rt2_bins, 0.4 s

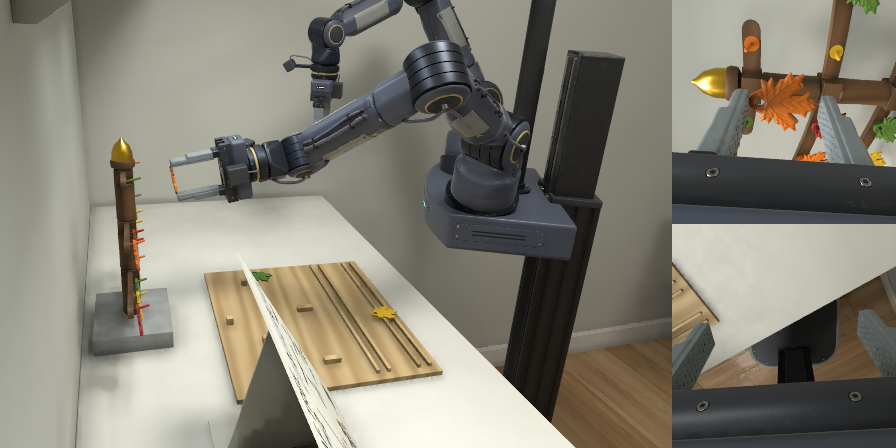R 446 3 286, 0 0 -100, 0 -100 0, 110. L 630 463 272, 87 47 -16, -12 -12 -99, 53. Base. Camera 252 1440 591, 9 -93 -36, -99 -12 6

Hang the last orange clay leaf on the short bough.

0 128 128 128 128 128 128 0 154 136 136 137 126 118 147 128 128 128
